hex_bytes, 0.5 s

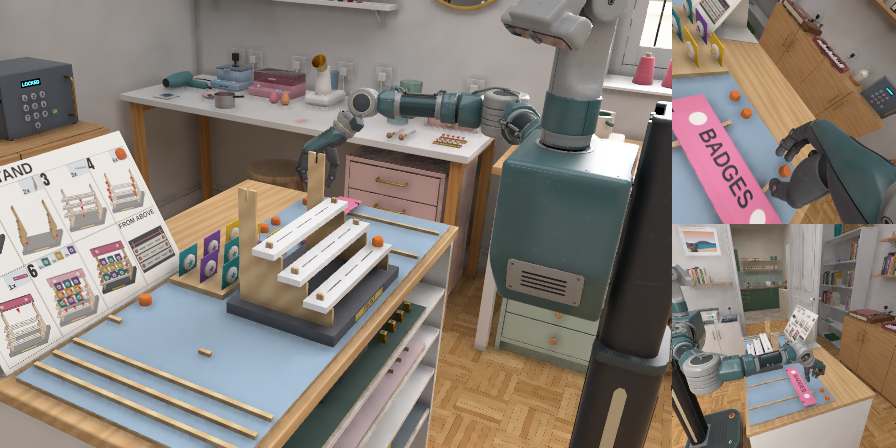R -20 537 1473, 1 100 -1, -100 1 2, 31, tips 15 24 124, 24 69 126, 6 70 125, -10 40 66, -22 39 59. Base. Camera 624, 2 40 92, 100 -4 0

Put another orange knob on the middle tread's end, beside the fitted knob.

6199449AA8177EBA31AE1800800800800800800800800800800800800800800800800800800
